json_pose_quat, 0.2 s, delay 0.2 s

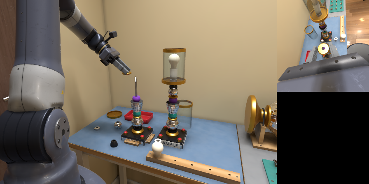R 517 50 329, 25 -67 -70, -94 -34 -1, 41. Base. Camera -122 -348 458, 84 45 -29, 46 -89 -4
{"arm": {"position": [0.517, 0.050, 0.329], "rotation": [0.219, 0.755, -0.530, 0.318], "gripper": 0.041}, "base": [0.000, 0.000, 0.000]}

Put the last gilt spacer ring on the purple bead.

{"arm": {"position": [0.521, 0.039, 0.328], "gripper": 0.034}}
